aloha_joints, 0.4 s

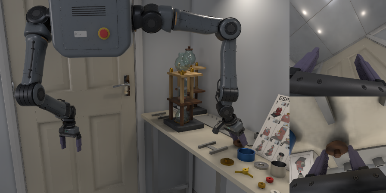R joints 26 85 -122 91 19 -32 152, 83 -677 830, 21 -46 -86, 90 43 0, 52. L joints -33 3 -8 100 5 -67 -17, 200 215 746, 0 0 -100, 34 94 0, 94. Torso joints 582. Base. Camera -1199 -258 1357, 97 4 -22, 3 -100 -2
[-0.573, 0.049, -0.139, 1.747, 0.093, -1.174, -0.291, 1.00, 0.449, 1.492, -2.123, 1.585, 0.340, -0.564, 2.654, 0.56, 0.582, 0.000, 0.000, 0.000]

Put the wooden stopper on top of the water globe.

[-0.573, 0.049, -0.139, 1.748, 0.093, -1.174, -0.291, 1.00, 0.479, 1.734, -2.042, 1.846, 0.365, -0.519, 2.318, 0.45, 0.582, 0.000, 0.000, -0.001]
